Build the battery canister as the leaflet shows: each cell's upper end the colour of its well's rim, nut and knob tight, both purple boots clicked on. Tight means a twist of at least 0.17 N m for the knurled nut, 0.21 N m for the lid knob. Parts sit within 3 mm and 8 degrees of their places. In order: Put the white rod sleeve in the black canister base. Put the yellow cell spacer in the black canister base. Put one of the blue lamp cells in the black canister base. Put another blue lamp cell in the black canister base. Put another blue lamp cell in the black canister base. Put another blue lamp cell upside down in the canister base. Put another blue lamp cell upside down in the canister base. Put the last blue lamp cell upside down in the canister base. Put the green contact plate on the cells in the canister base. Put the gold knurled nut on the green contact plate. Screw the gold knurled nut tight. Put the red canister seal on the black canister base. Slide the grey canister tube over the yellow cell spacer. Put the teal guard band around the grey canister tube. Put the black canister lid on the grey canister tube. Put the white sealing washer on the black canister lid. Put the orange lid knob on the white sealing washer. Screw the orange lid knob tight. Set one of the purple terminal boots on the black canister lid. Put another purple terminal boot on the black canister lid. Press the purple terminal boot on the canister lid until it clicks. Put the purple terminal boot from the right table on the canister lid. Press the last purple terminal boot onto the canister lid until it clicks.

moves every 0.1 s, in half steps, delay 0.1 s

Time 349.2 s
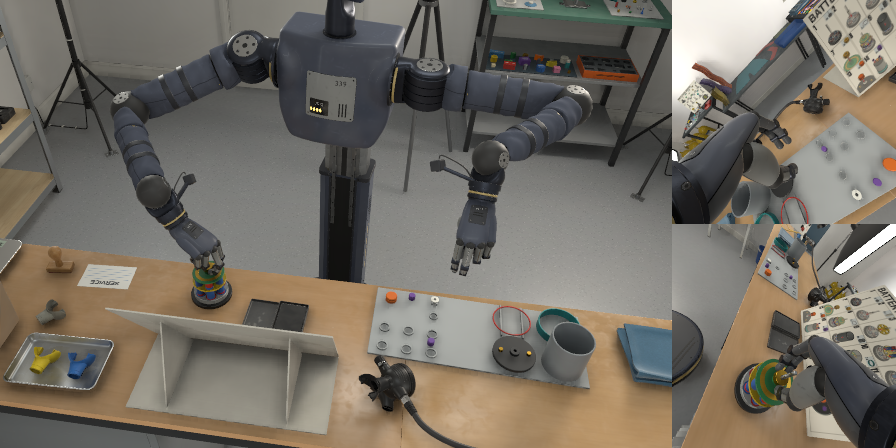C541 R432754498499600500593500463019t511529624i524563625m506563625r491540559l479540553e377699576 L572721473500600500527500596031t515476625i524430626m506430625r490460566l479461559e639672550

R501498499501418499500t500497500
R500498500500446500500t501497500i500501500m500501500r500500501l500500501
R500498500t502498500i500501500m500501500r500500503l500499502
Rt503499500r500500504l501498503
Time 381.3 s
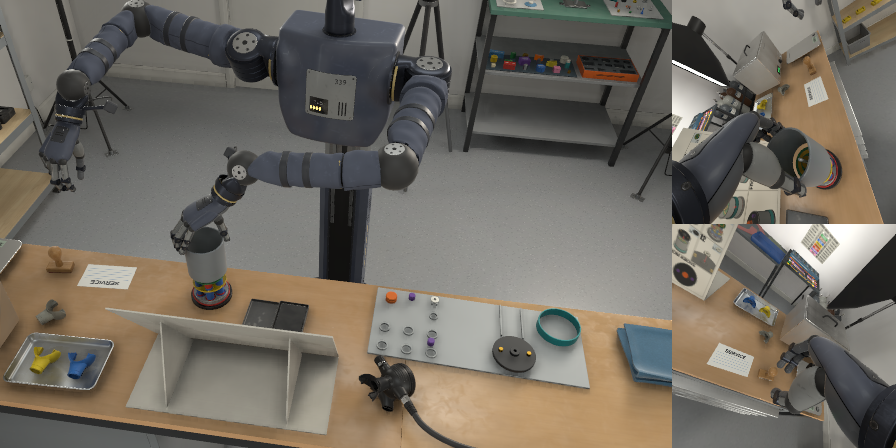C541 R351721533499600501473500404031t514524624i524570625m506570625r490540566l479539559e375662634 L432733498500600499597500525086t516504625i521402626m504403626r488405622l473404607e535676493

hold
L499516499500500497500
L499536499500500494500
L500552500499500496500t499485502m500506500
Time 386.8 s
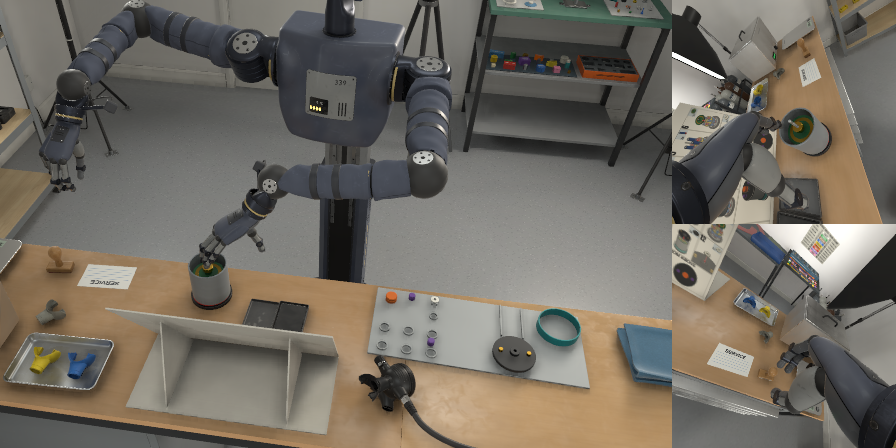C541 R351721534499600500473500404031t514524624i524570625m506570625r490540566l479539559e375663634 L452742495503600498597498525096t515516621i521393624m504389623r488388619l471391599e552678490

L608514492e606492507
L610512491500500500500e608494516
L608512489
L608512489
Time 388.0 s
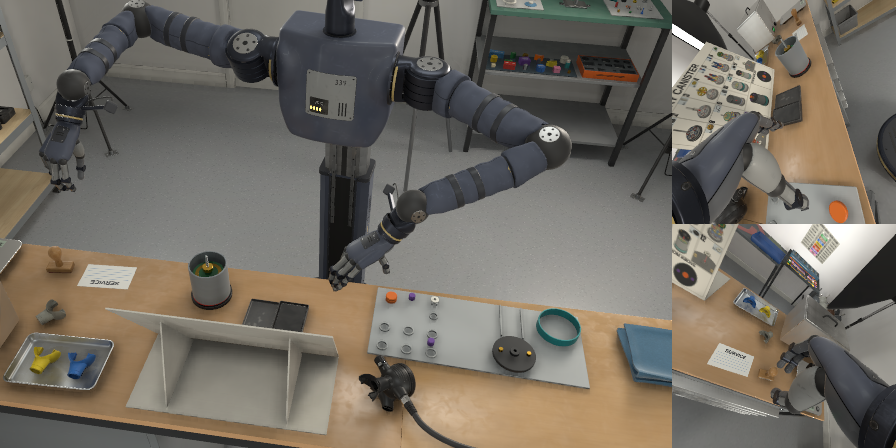C541 R351721534500600500473500404031t514524624i524570625m506570625r490540566l479539559e375663634 L524749487501600499597499525096t515516621i521394624m504389623r488388619l471391599e619675515

L607512490500500500500
L607512490
L607512488
L607512488
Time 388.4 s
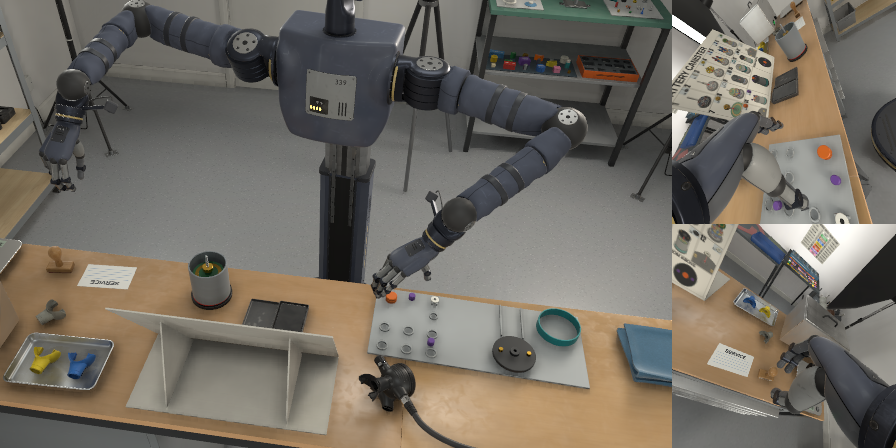C541 R351721534500600500473500404031t514524624i524570625m506570625r490540566l479539559e375663634 L548752485501600499597499526096t515516621i521394624m504389623r488388619l471391599e632674532

L608512489
L608512489
L608510489500500500500
L608512489
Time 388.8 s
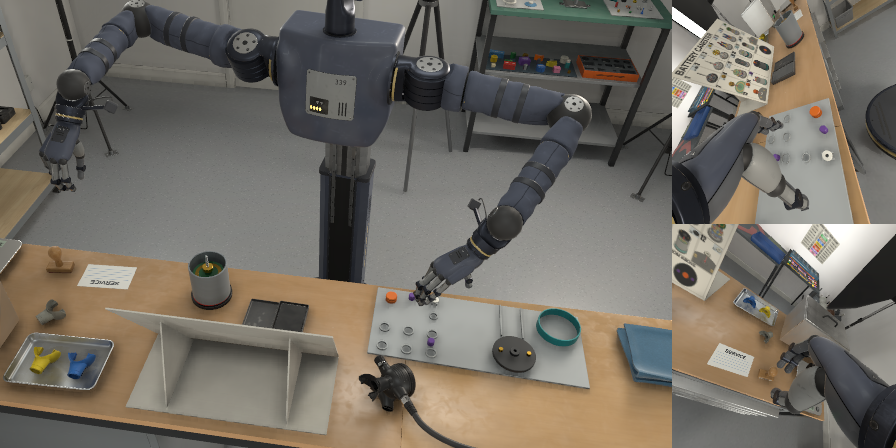C541 R351721534499600500473500404031t514524624i524570625m506570625r490540566l479539559e375663634 L572755482501600499597499526096t515516621i521394624m504389623r488388619l471391599e637673544

L608512489
L608512489501500499500
L607512488
L607512488
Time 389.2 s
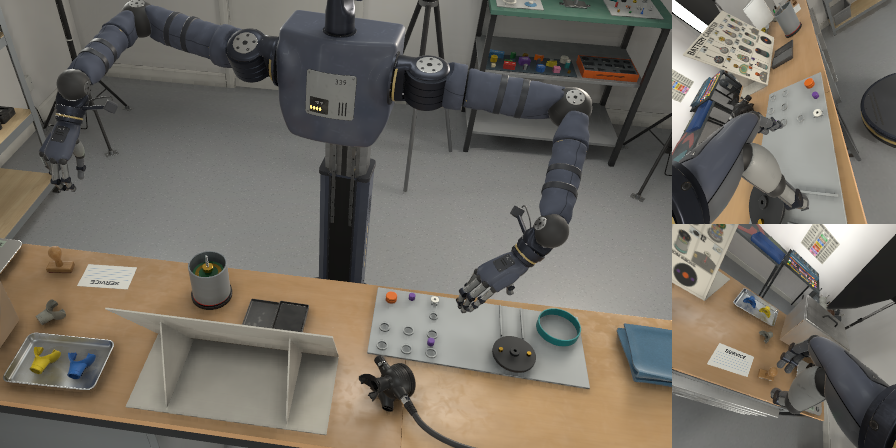C541 R351721534499600500473500404031t514524624i524570625m506570625r490540566l479539559e375663634 L597757480500600500597500526096t515516621i521394624m504389623r488388619l471391599e639672550

L608512489500500500500
L608512489
L607512490
L601512490501500499500
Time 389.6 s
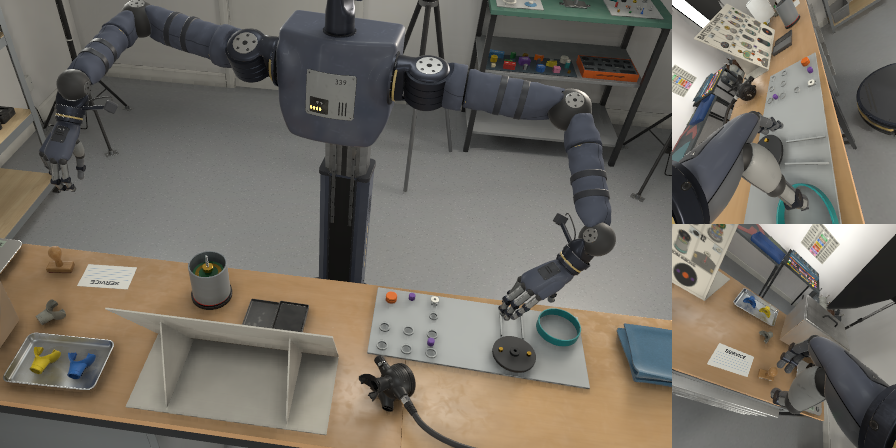C541 R351721534499600500473500404031t514524624i524570625m506570625r490540566l479539559e375663634 L621759477500600500597500526096t515516621i521394624m504389623r488388619l471391599e638673548

L583510490
L558508493
L531504496
hold
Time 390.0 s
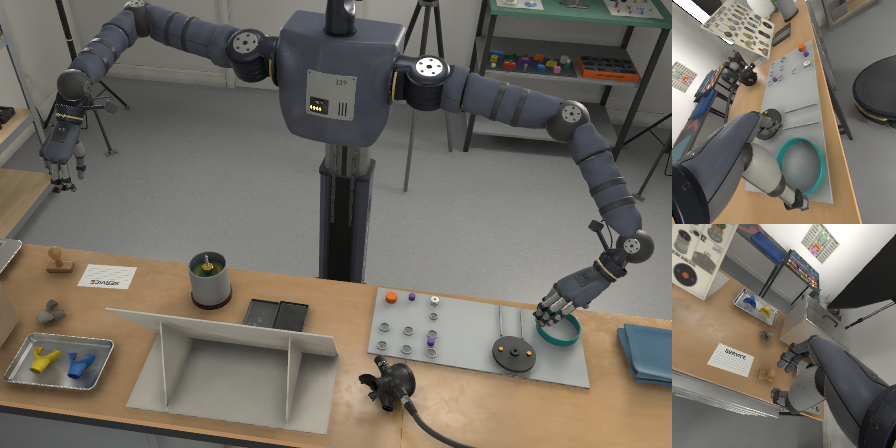C541 R351721533499600500473500404031t514524624i524570625m506570625r490540566l479539559e375663634 L639762475500600500597500526096t515516621i521394624m504389623r488388619l471391599e635676540

hold
L500500500500500500500
L500500500
hold
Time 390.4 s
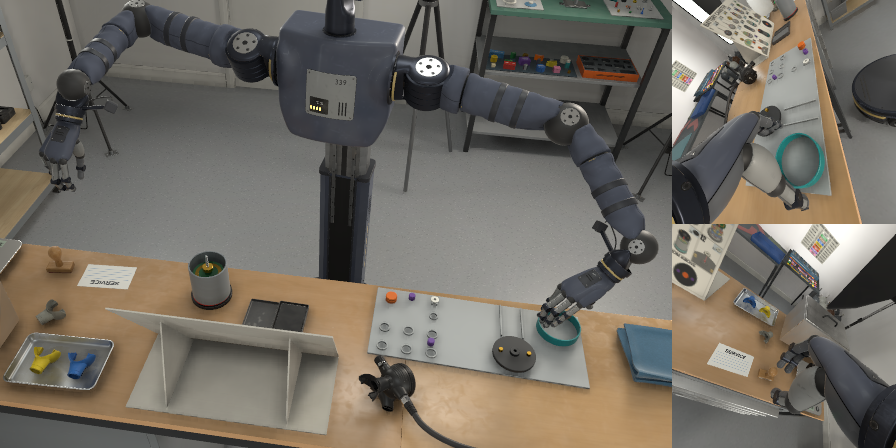C541 R351721534499600500473500404031t514524624i524570625m506570625r490540566l479539559e375663634 L640762475500600500597500526096t515516621i521394624m504389623r488388619l471391599e635677539

hold
hold
L499518499
L497538497
L497544497
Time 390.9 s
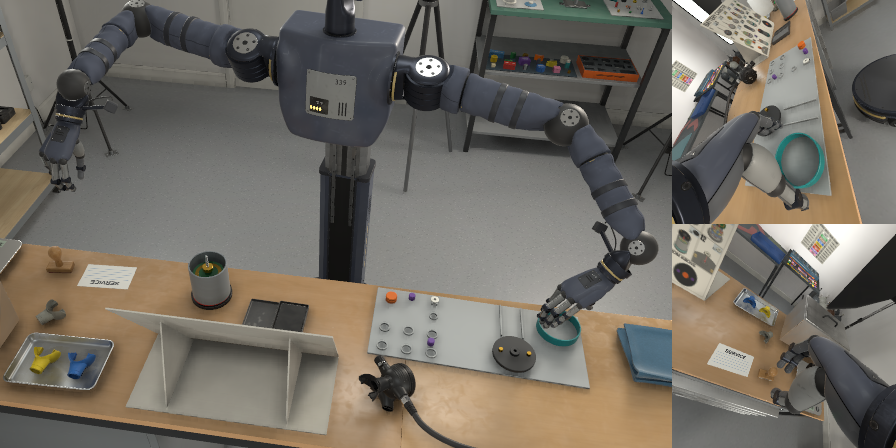C541 R351721534499600500473500404031t514524624i524570625m506570625r490540566l479539559e375663634 L640763475500600500597500526096t515516621i521394624m504389623r488388619l471391599e634677538

L497538497499502499500t500497502i500505502m500504503r500504502l501507504
L497526500t500495502i500506501m500505502r500505503
L499512501t500494503i500506501m500506502
Lt500495502i500499500m500506501r500505501l500501501
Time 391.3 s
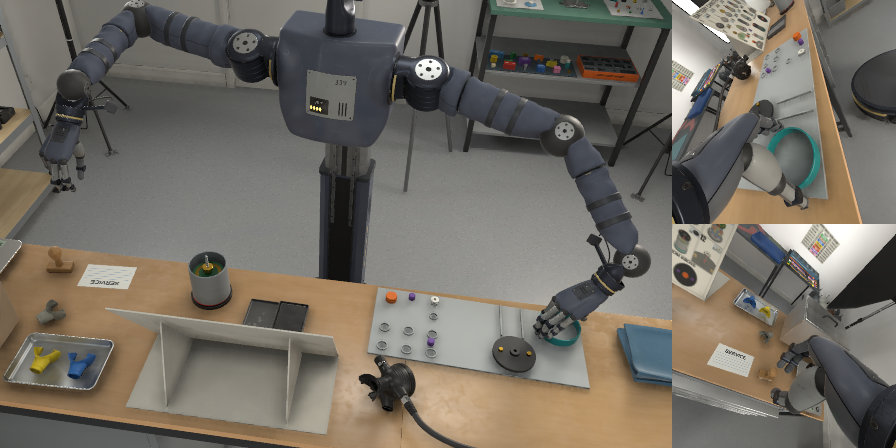C541 R351721533499600501473500404031t514524624i524570625m506570625r490540566l479539559e375663634 L639771474500600500597500525096t515514622i521397625m504392625r488391621l472397602e632681534

Lm500504500r500505500l500499500
Lt500494501m500505500
Lt500499501m500504500r500505500l500502501
Lm500505500r500505500l500503502
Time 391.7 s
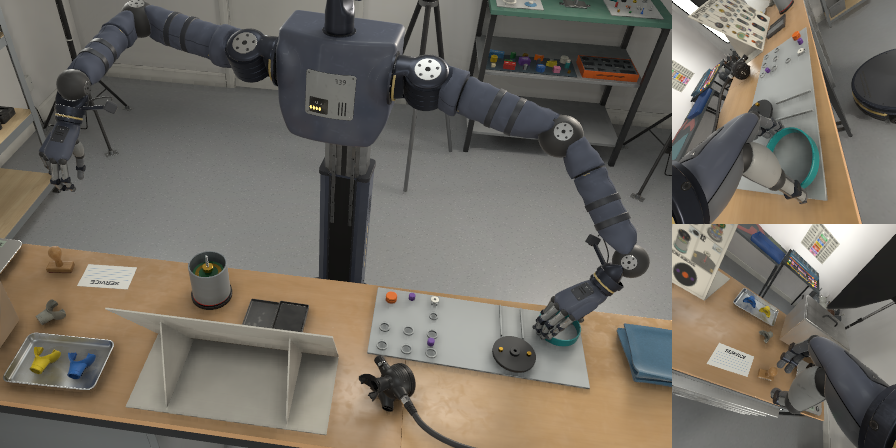C541 R351721534499600500473500404031t514524624i524570625m506570625r490540566l479539559e375663634 L639772474500600500597500525096t515509624i521397625m504398625r488397622l472397603e632681534

L500500500t500495501i500502500m500501500l500505503
Lt500486503i500505502m500502501
Lt500479504i500507502m500503501
Li500507502m500505500
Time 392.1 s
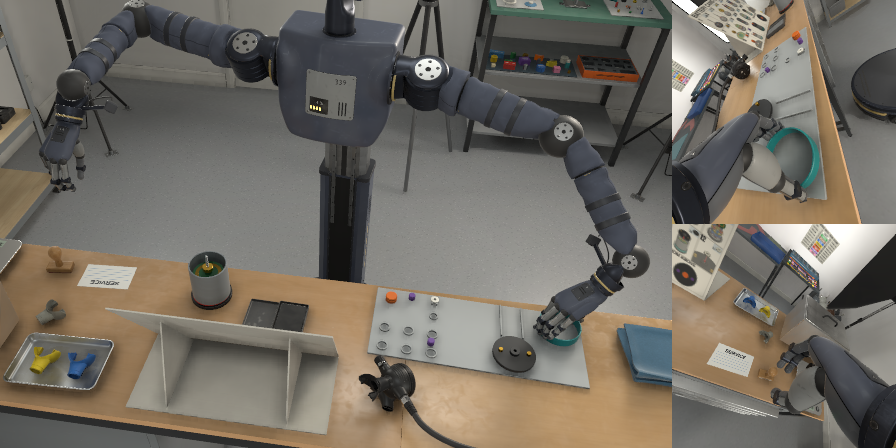C541 R351721534499600500473500404031t514524624i524570625m506570625r490540566l479539559e375663634 L639772474500600500597500525095t515508624i521398626m504399625r488402622l472402606e632681534

Lt500482503i500508502m500506500
L494488500i500509502m500507500
L487466501
L464456502
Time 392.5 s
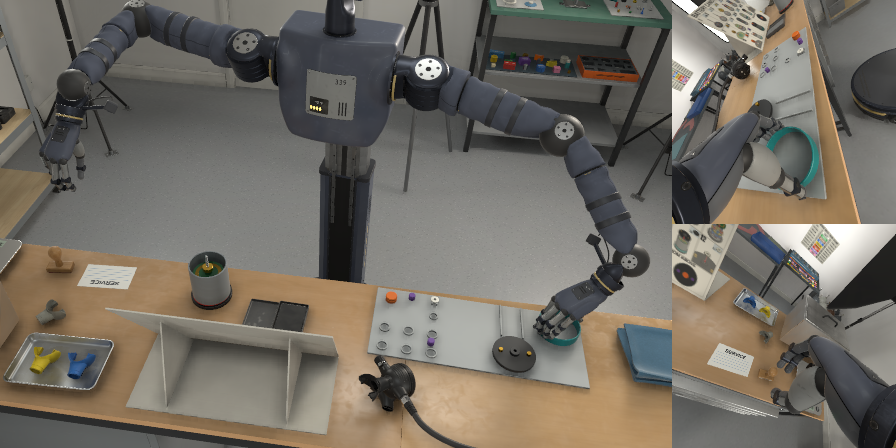C541 R351721534499600500473500404031t514524624i524570625m506570625r490540566l479539559e375663634 L639771474501600500597499525093t515506625i521398625m504398625r488402622l472402606e632681535

L429466507
L403478512501502501500
L396482510500504503500
L396484510
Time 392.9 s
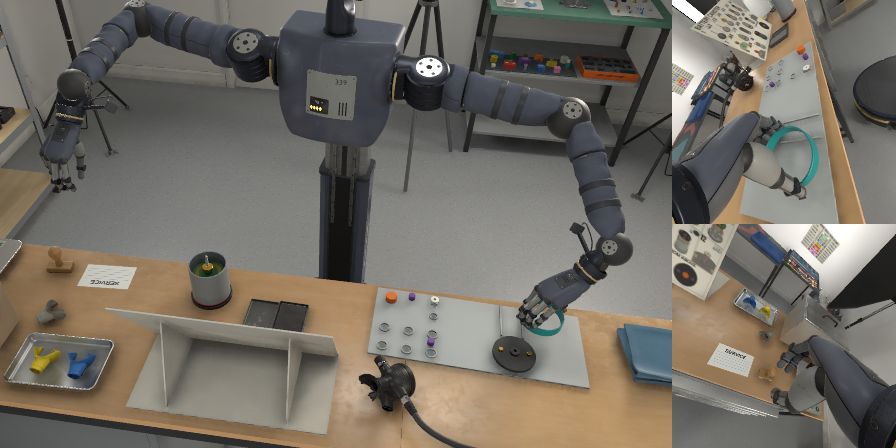C541 R351721534499600500473500404031t514524624i524570625m506570625r490540566l479539559e375663634 L625764476501600500597499524093t515506625i521398625m504398625r488402622l472402606e637675543

L396484510500502500500
L397482511
L397482511500502503500
L397484511500504503500
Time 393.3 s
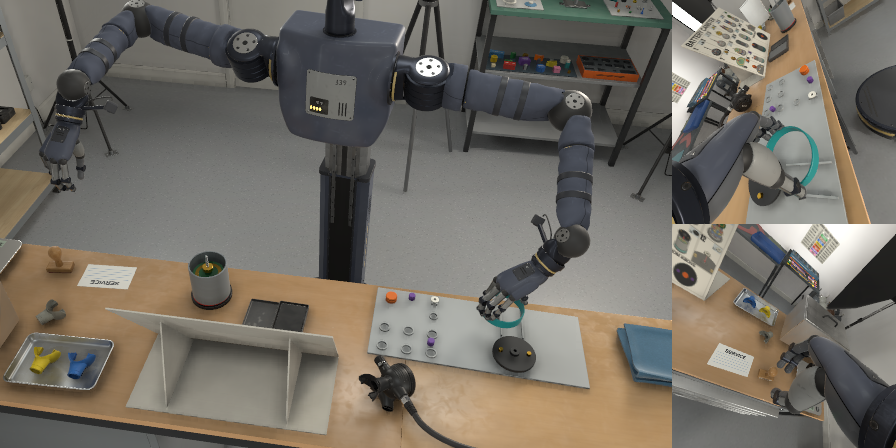C541 R351721534499600501473500404031t514524624i524570625m506570625r490540566l479539559e375663634 L602760478501600500597499523093t515506625i521398625m504398625r488402622l472402606e638673547

L397484511
L398484508500502500500
L397484511
L397484511501502501500
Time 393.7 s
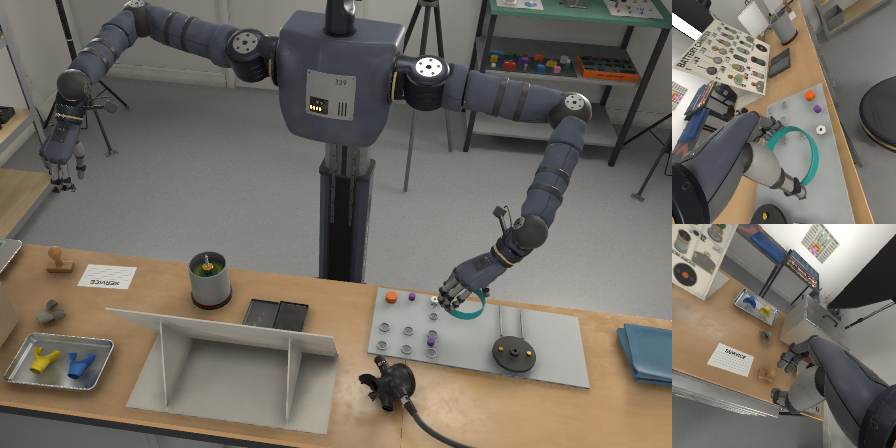C541 R351721534499600500473500404031t514524624i524570625m506570625r490540566l479539559e375663634 L579756481500600500598500520093t515506625i521398625m504398625r488402622l472402606e637674544

L397484511500504503500
L396484510
L396484510500502500500t500484502i499509502
L397484511500502500500
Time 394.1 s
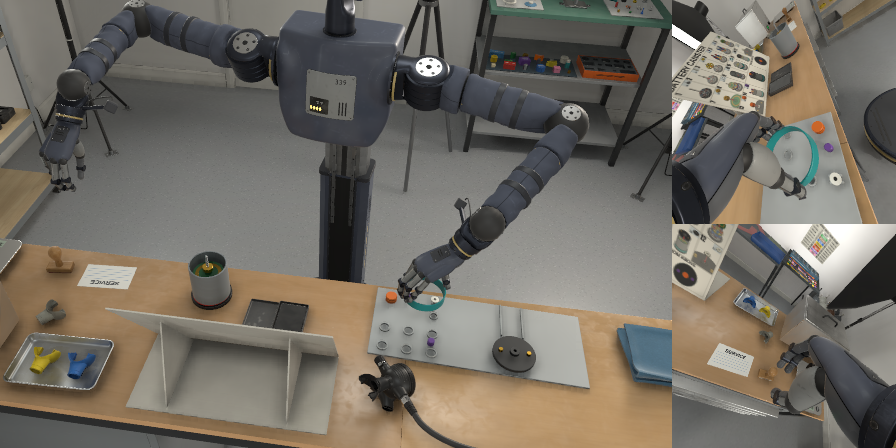C541 R351721534499600500473500404031t514524624i524570625m506570625r490540566l479539559e375663634 L556753483500600500598500518093t515506625i521398625m504398625r488402622l472402606e634676536

L397484511500502500500e464506438
L397482511
L399482510501502501500
L399484510500502503500
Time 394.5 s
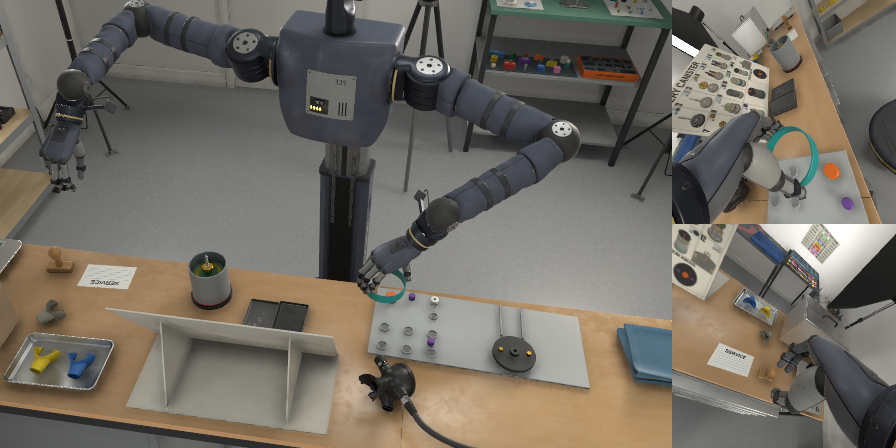C541 R351721534499600500473500404031t514524624i524570625m506570625r490540566l479539559e375663634 L533749486500600500599500517092t515506625i520398625m504399625r488402622l472402606e625679522

L396484510499502501500
L397484511500504500500e424506433
L397484511e420502437
L397484511e415506444
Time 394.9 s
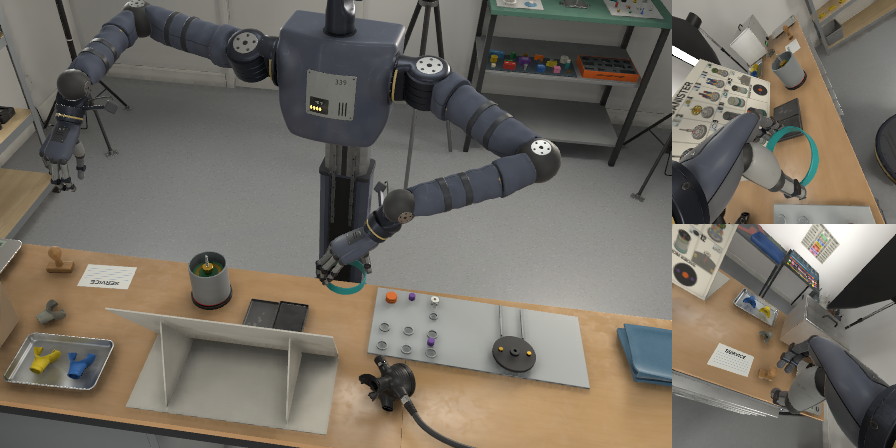C541 R351721534499600501473500404031t514524624i524570625m506570625r490540566l479539559e375663634 L510746488500600500599500514092t515506625i520398625m504399625r488402622l472402606e610681507

L397484511499502501500e412504450
L399482510499504501500
L399482510
L397484511
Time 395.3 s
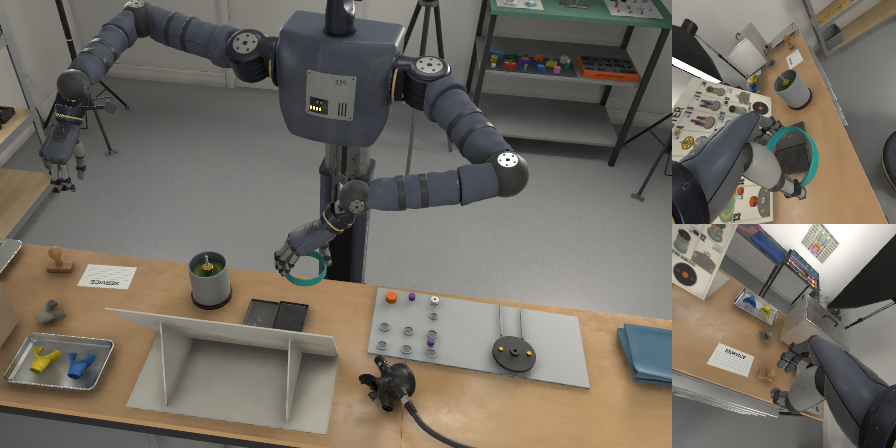C541 R351721534499600501473500404031t514524624i524570625m506570625r490540566l479539559e375663634 L487742491500600500599500513092t515506625i520398625m504399625r488402622l472402606e590682496

L397486511500502500500
L397484511499504501500
L399482510e401490489
L399482510500502503500
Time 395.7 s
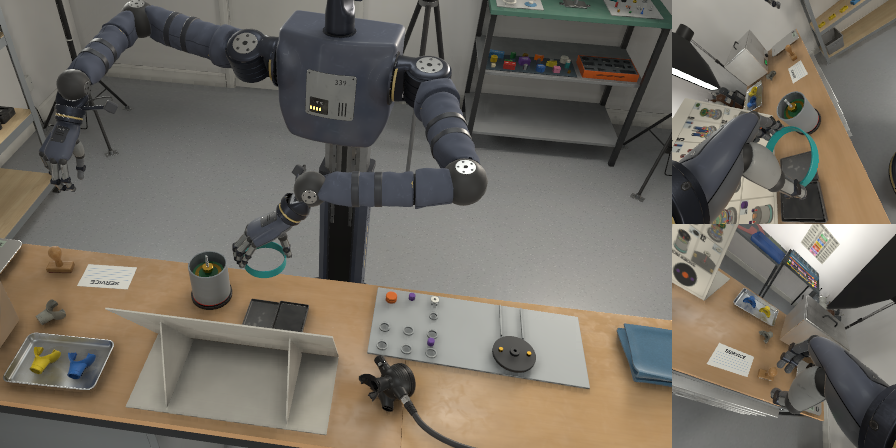C541 R351721534499600501473500404031t514524624i524570625m506570625r490540566l479539559e375663634 L464739493500600500599500511092t515506625i520398625m504399625r488402622l472402606e567683491

L397484511501502501500
L402492510500502500500
L407502510499502501500
L432520508499502501500
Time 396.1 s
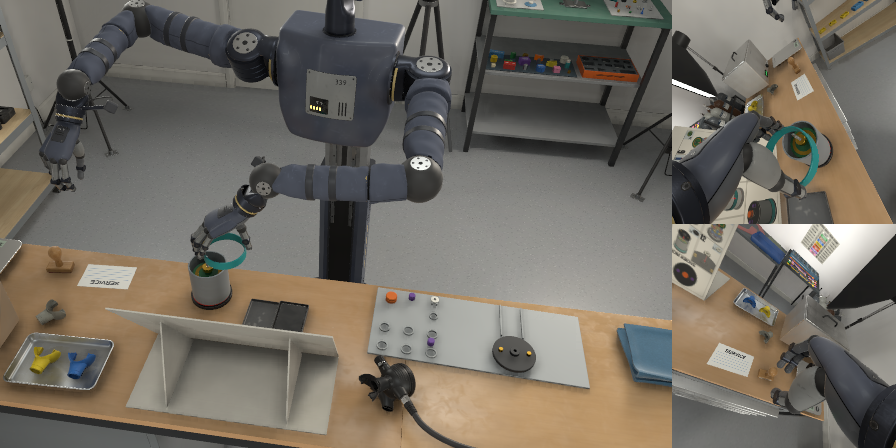C541 R351721534499600500473500404031t514524624i524570625m506570625r490540566l479539559e375663634 L441736496500600501600500509092t515506625i520398625m504399625r488402622l472402606e545682491

L469538504e467514511
L494536500e491516505
L503516497e501510501
hold
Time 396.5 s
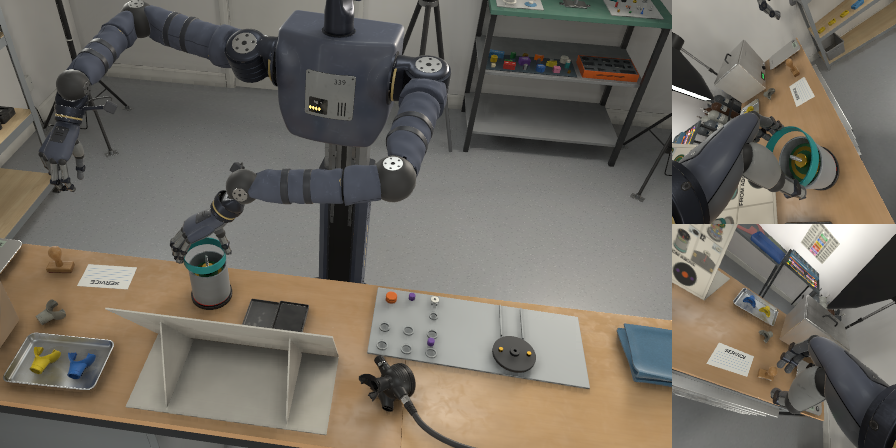C541 R350721534499600500473500404031t514524624i524570625m506570625r490540566l479539559e375663634 L431742497500600500600500508092t515506625i520398625m504399625r488402622l472402606e535685494

L503500500
hold
hold
hold
